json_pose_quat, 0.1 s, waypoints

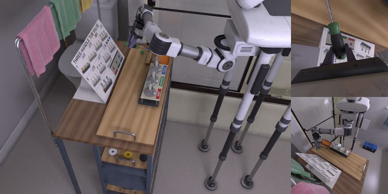R 736 -255 144, 44 21 -87, -45 89 -1, 33. Camera 663 1103 1096, -2 -69 -72, -100 1 2
{"arm": {"position": [0.736, -0.255, 0.144], "rotation": [0.247, -0.225, 0.941, 0.051], "gripper": 0.033}}

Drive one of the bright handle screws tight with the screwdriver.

{"arm": {"position": [0.736, -0.259, 0.156], "rotation": [0.293, -0.152, 0.943, 0.039], "gripper": 0.028}}
